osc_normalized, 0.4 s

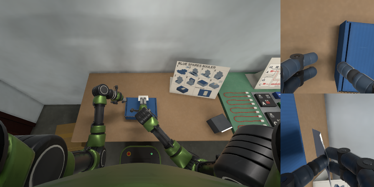R 472 -20 1019, 91 -1 -42, 42 -1 91, 0, tips 0 -6 144, 12 5 147, -12 6 146. L 479 158 982, 17 -1 -99, -2 -100 1, 28, tips 0 23 146, 12 -22 146, -12 -22 146. Base. Head 0 60. Camera 99 1 1771, 50 0 -87, 0 -100 0

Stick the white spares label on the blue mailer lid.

[-0.087, -0.005, -0.097, 0.001, 0.002, -0.016, 1.00, 0.000, 0.000, 0.000, 0.000, 0.000, 0.000, 0.000, 0.000, 0.000, 0.169, -0.448, -0.027, 0.026, 0.165, 0.003, 0.55, 0.000, 0.000, 0.000, 0.000, 0.000, 0.000, 0.000, 0.000, 0.000, 0.000, 0.000, 0.000, 0.000, 0.000]
